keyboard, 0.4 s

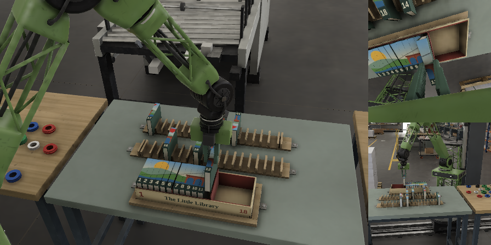R 38 777 815, -2 100 -7, 97 0 -25, 18. Base. Camera 933, -3 61 79, 100 6 0

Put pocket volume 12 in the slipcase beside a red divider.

> a4 f6 x9
